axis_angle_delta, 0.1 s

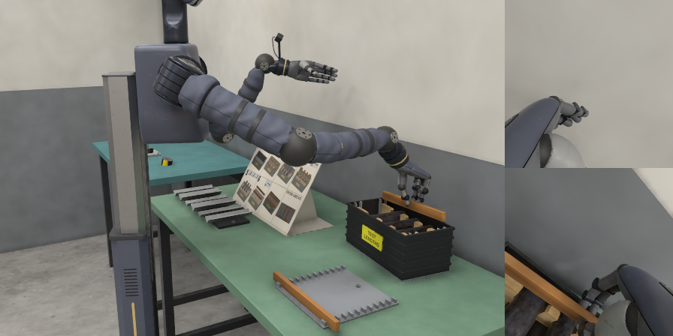R 721 -139 167, 4 -9 -100, 96 29 1, 8, tips 16 36 124, 24 58 125, 6 58 125, -10 43 56, -22 42 51. L 550 286 510, 68 -69 -24, -72 -70 -1, 96, tips 15 12 123, 21 -106 124, 4 -106 125, -13 -107 122, -28 -104 102. Base. Camera 161 -1454 637, 7 96 -26, 100 -7 -1

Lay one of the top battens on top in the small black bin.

right position: -0.1 0.2 -0.6; gripper: 0.0; thumb: 0.1 0.9 -0.3; index: -0.1 -0.6 -0.2; middle: 0.0 -0.5 -0.2; ring: 0.0 0.0 0.0; little: 0.0 0.0 0.0
left position: 0.0 0.0 0.0
base: 0.0 0.0 0.0
